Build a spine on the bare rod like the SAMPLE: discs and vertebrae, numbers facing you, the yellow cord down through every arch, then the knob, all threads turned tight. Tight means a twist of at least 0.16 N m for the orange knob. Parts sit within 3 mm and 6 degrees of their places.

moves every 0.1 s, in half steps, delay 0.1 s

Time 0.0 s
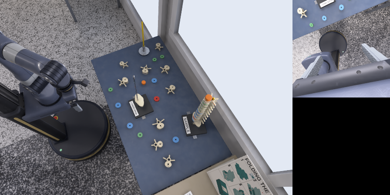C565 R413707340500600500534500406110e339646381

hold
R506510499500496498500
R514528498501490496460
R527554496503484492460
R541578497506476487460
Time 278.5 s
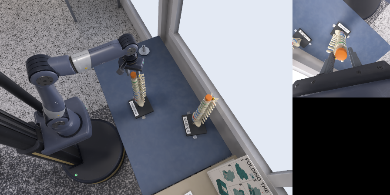C565 R477716378500600500401500511039e400650344

R498500498500390500500
R500498498500388500500
R500498500500388500500
R498500500500388500500
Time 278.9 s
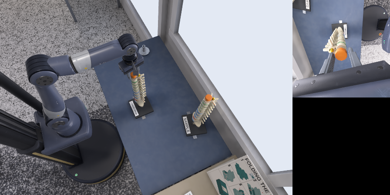C565 R477716378500600500426500433039e399650344

R498500498500388500500
R498498498500386500500
R500498498500386500500
R500498500500388500500
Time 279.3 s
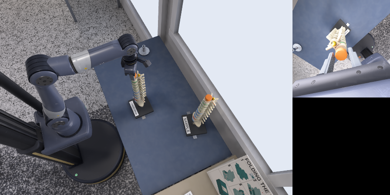C565 R477716378500600500500500400039e399650343

R498500498498390500500
R498500498498388500500
R498498500500388500500
R500498500500396500500
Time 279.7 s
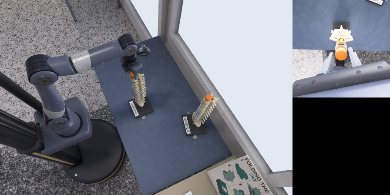C565 R477716378500600500574500433039e399650344

R498500498500434500500
R498500498
hold
R500498498500500500461
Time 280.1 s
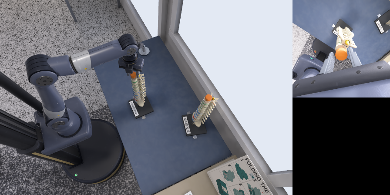C565 R477716378500600500597500477039e399650343

hold
hold
hold
R498500500500508500500
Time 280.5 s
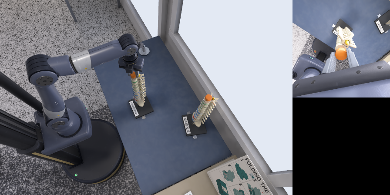C565 R477716378500600500597500477030e400650344

R498500500500546500500
R500500498500588500500
R500500498500606500500
R500500498500610500500
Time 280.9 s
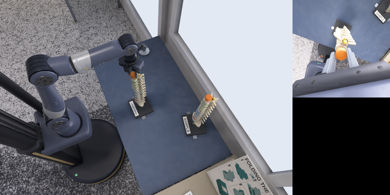C565 R477716378500600500584500446030e400650344

R500500498500612500500
R500500498500610500500
R498500498500610500500
R498500498500610498500
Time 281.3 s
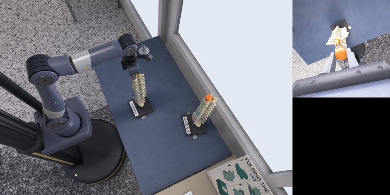C565 R477716378500600500518500402030e400650344

R498500498500612500500
R500500498500612500500
R498500498500610500500
R500500498500606500500
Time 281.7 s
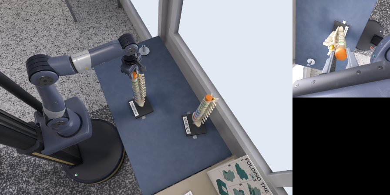C565 R477716378500600500440500420030e400650344

R498500498500584500500
R498500498500560498500
R498500498500550500500
R500500498500546500500
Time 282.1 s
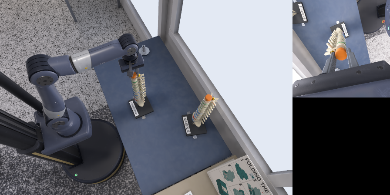C565 R477716378500600500404500472030e400650344

R498500498500546498500
R498500498500544498500
R498500498500528500500
hold
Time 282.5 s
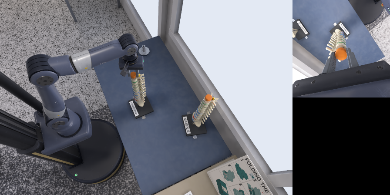C565 R477716378500600500400500505030e400650344

hold
R500500498500502500516
R500496498
R498482500
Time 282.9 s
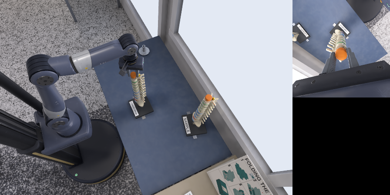C565 R477716377499600500400499509035e400650344

R494464497500500500540
R477446490500500500540
R457438481500500500540
R432450471500500498540
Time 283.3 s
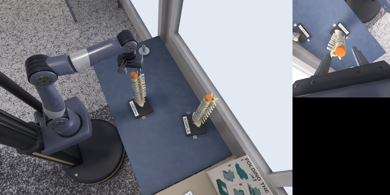C565 R475709377499600500400499510064e398649343

R417472464500500500537
R419486464
R432490471
R449494478
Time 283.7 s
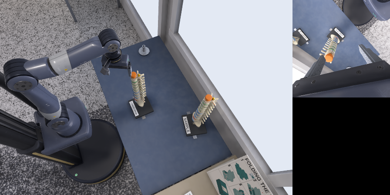C565 R460702370500600500400500510100e382646336

R466496484
R485498492
hold
hold
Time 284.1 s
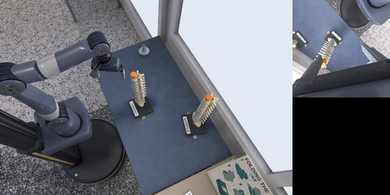C565 R452701367500600500400500510110e374646333

hold
hold
hold
R500500500
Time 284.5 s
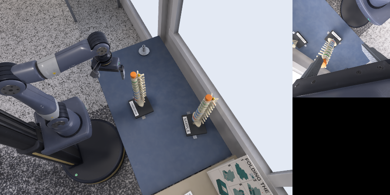C565 R452701367500600500400500510110e375646333

hold
hold
hold
hold
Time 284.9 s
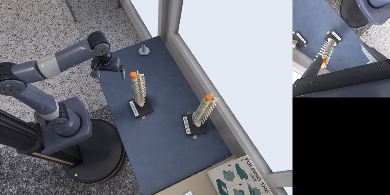C565 R452701367500600500400500510110e375646333

hold
hold
hold
hold
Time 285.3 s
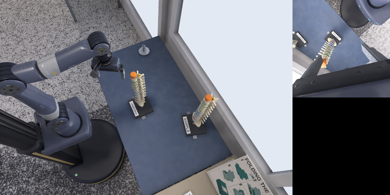C565 R452701367500600500400500510110e375646333

done
